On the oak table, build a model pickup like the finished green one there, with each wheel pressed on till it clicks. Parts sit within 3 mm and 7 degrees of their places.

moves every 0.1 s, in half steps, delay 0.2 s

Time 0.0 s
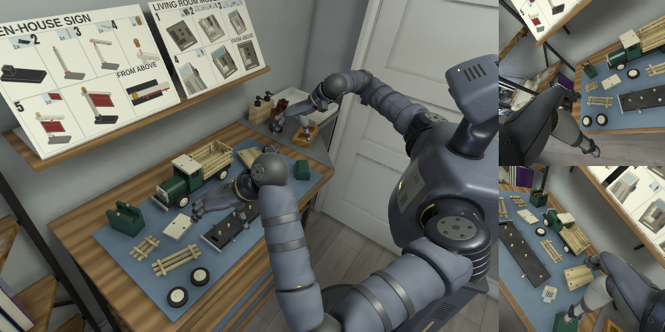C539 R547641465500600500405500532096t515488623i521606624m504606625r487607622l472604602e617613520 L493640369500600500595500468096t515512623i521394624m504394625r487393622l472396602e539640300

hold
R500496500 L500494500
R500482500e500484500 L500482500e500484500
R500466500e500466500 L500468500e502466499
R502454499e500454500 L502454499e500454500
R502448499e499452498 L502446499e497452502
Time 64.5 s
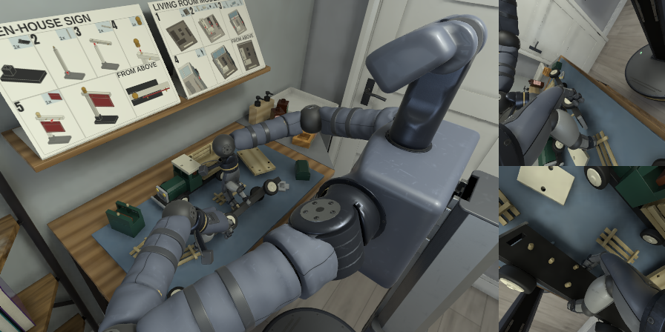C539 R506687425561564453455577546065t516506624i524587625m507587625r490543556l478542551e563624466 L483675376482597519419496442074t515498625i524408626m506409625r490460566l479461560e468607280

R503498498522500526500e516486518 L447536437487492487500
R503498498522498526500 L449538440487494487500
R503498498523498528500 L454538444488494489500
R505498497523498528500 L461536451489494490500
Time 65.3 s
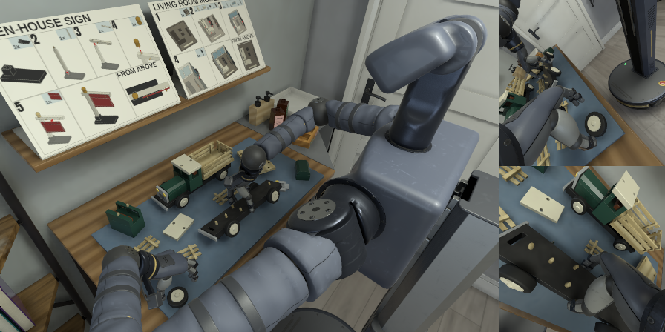C539 R507688425527595482430532564065t517506624i524587625m507587625r490543556l478542551e570621473 L463690351499600501425500434074t515498625i524408626m506409625r490460566l479461560e472606274

R505496497523498528500
R505496497523498528500
R504498495523500528500t503551486i498473496
R505496497525500527500e490512488
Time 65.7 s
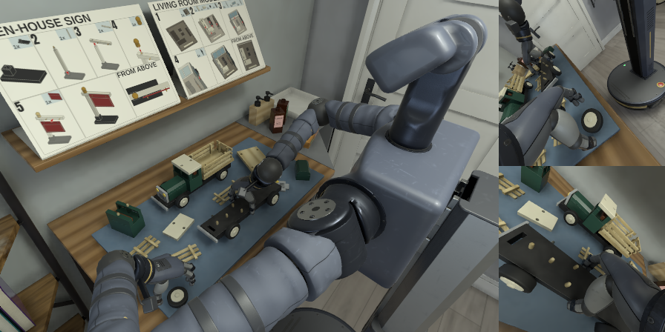C539 R507687425506600499426506567065t517506624i523586625m507586625r490543556l478542551e570622473 L462691350500600500425500434074t515498625i524408626m506409625r490460566l479461560e472607274

R505496497525498527500
R504496495523498528500
R505496497523498528500e485512484 L502500499
R503494498523498528500
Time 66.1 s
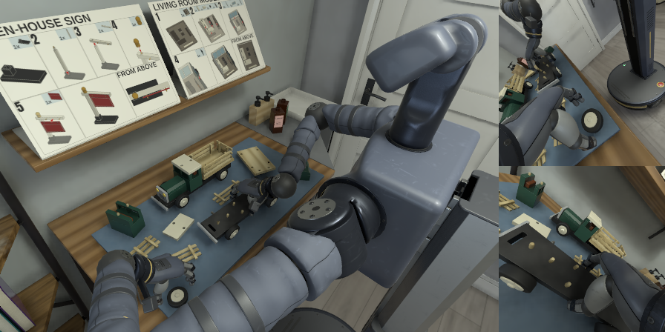C539 R507687425485598516427478565065t517506624i523586625m507586625r490543556l478542551e568625470 L462691350500600500425500434074t515498625i524408626m506409625r490460566l479461560e472606274

R503492498523500528500e493526481
R505494497522500526500t502551486e504540481
R505494497525498527500e511546481
R505494497525498527500e511544481
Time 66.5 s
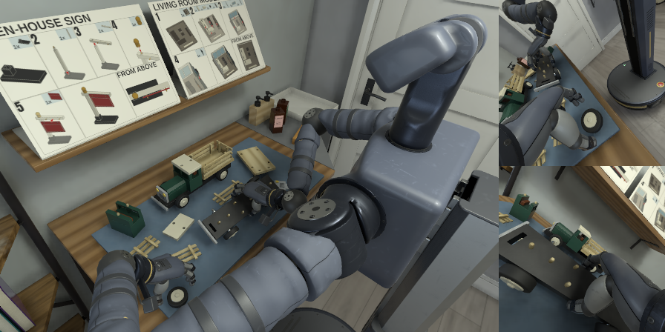C539 R507686425465588532434453558065t517506624i523586625m507586625r490543556l478542551e566629467 L462691350500600500425500434074t515498625i524408626m506409625r490460566l479461560e472607274

R505498497523500528500e512544478
R503502498523500528500e515542479
R502504496522498526500e516540480
R502506496520498523500e517536482
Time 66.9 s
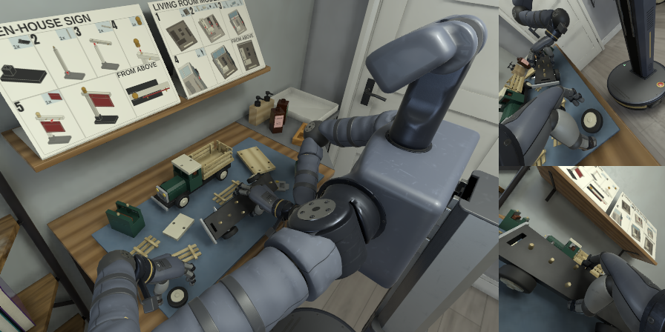C539 R507685425448572546445431547065t516506624i523586625m507586625r490543556l478542551e569639463 L463691350500600500425500434074t515498625i524408626m506409625r490460566l479461560e472607274

R503506498514498517500
R502506499509500511500e515522490
R500506500503500505500
Re515514497
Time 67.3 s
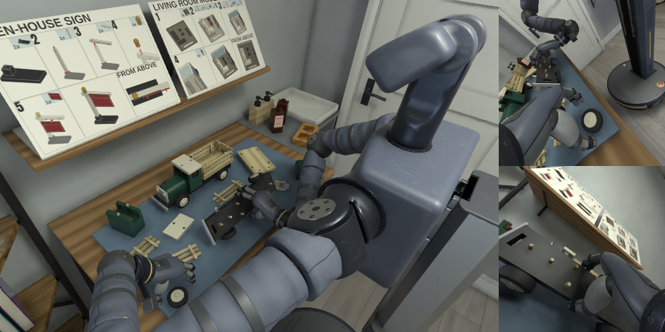C539 R507686425437556554458417536065t516506624i523586625m507586625r490543555l478542551e572646459 L462691350500600500425500434074t515498625i524408626m506409625r490460566l479461560e472606274

R501502502500500500500
hold
hold
L501504502
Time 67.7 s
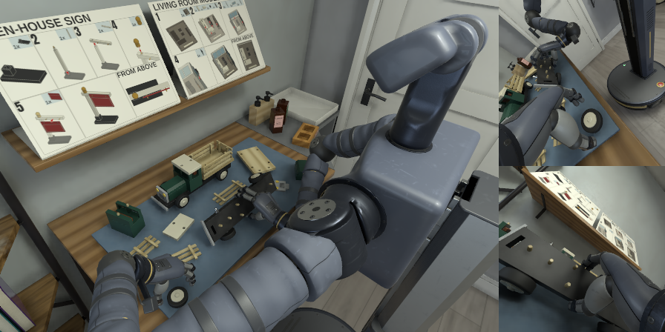C539 R507686425436553555460415535065t515506624i524586625m507587625r490543555l478542551e575649458 L463691350500600500425500434074t515498625i524408626m506409625r490460566l479461560e472607274

L501510502
L501520502
L502530503
L502532503e491504513
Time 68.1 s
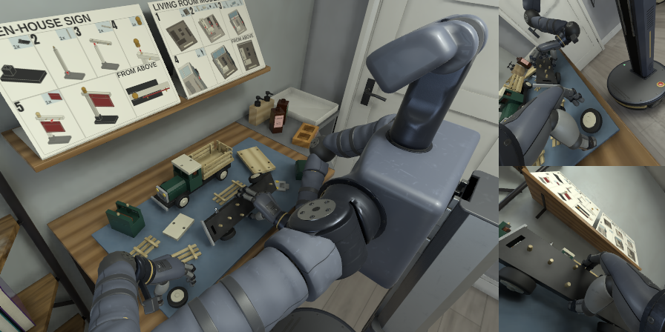C539 R507686425436553555460415535065t515506624i524586625m507587625r490543555l478542551e575649458 L463692350500600500425500434074t515498625i524408626m506409625r490460566l479461560e472607274

L501528502t500497500i500503500m500503500e493506512
L498518501t501495500i500502500l500500499e497506507
L503510501t501480499i500509500m500510499r500500498l500500498
Lt500497500i500502500m500502500r499500500l500499500
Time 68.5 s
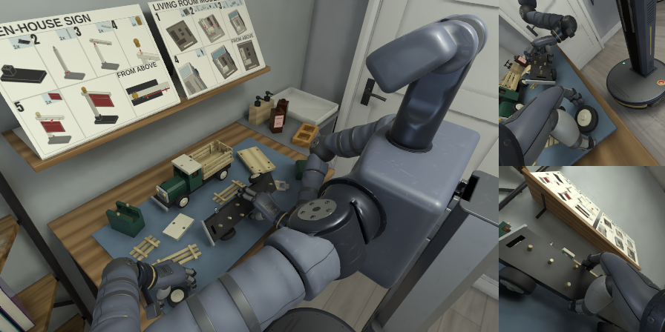C539 R507686425436553555460415535065t515506624i524586625m507587625r490543555l478542551e575649458 L463699350500600500425500434072t515497625i524410626m506410625r490460566l479461560e471609277

L500500500t500503500m500499501r500500501l500500501
Lt500499500i500503500m500503501r500500501l500500501
Lt500497500m500505500
Lt500497500
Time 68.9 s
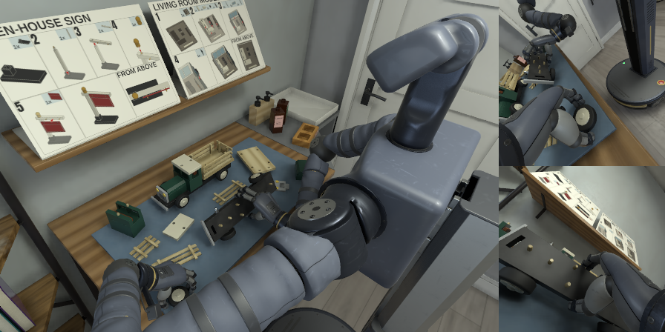C539 R507686425436553555460415535065t515506624i524586625m507587625r490543556l478542551e575649458 L463699350500600500425500434063t515491625i524413626m506413625r490460566l479461560e470609277

Lt500496500i500504500m500505500
Li500505500m500505500
Lm500505500
Lt500502500i500501500m500499500
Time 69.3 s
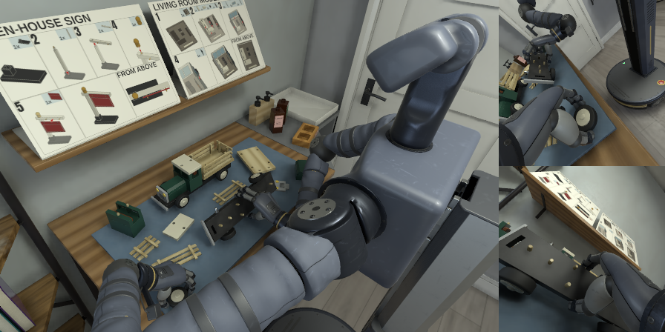C539 R507686425436553555460415535065t515506624i524586625m507587625r490543556l478542551e575649458 L463699350500600500425500434053t515487625i524419626m506419625r490460566l479461560e470609277

Lt501483497i499507499m500508498r500500499l500500499
Lt503464491i499516497m499516495r500500497l501500497
Lt504452482i498523494m499523492
Lt504454483i498523494m499523492r500500497
Lt504453482i497526494m500525492r500500497l501500497
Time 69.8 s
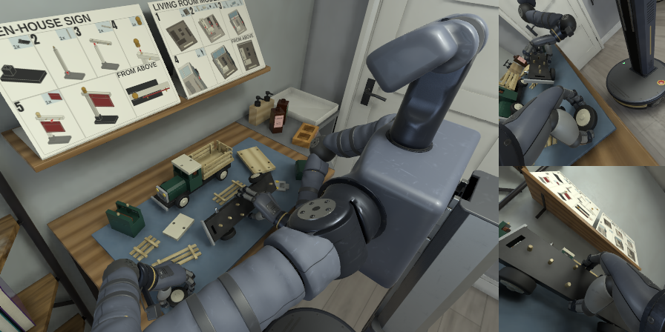C539 R507686425436553555460415535065t515506624i524586625m507587625r490543555l478542551e575649458 L463699350500600500425500434049t515485624i524421625m506421625r490460565l479461559e470609277

hold
Lr500500497
Lr500500497l500500498
hold
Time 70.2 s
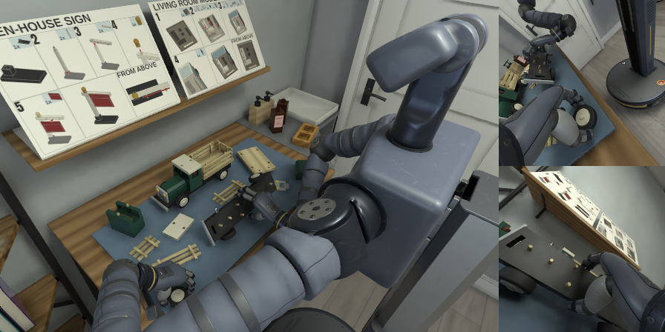C539 R507686425436553555460415535065t515506624i524586625m507587625r490543555l478542551e575649458 L463699350500600500425500434047t515483624i524421625m506421625r490460561l479461555e470609277

L500496500
L500490500r500499498l500499498
L501478502
L502462503498500501500
